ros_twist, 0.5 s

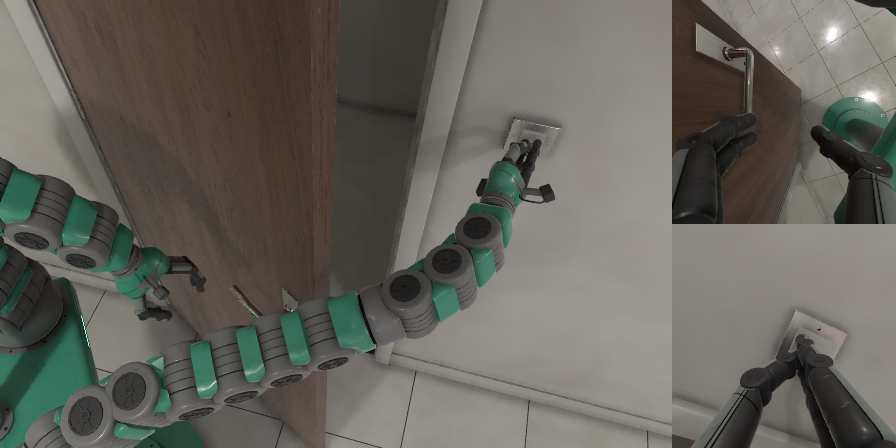R 1025 -69 1280, 78 62 3, 30 -34 -89, 0, tips 0 18 141, 12 21 158, -12 21 158. L 373 -18 1096, 37 -14 -92, -89 -33 -31, 59, tips 0 39 145, 12 -37 146, -12 -37 147. Camera 397 -583 2098, 25 50 -83, 91 -42 2

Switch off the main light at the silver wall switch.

right_twist: {linear: {x: 0.018, y: 0.017, z: 0.002}, angular: {x: 0.00, y: 0.00, z: 0.00}}
right_gripper: {position: 0.000}
right_thumb: {thumb_x: 0.000, thumb_y: -0.001, thumb_z: 0.001}
right_index: {index_x: 0.000, index_y: 0.000, index_z: 0.000}
right_middle: {middle_x: 0.000, middle_y: 0.000, middle_z: 0.000}
left_twist: {linear: {x: 0.000, y: 0.000, z: 0.000}, angular: {x: 0.00, y: 0.00, z: 0.00}}
left_gripper: {position: 0.059}
left_thumb: {thumb_x: 0.000, thumb_y: 0.000, thumb_z: 0.000}
left_index: {index_x: 0.000, index_y: 0.000, index_z: 0.000}
left_middle: {middle_x: 0.000, middle_y: 0.000, middle_z: 0.000}
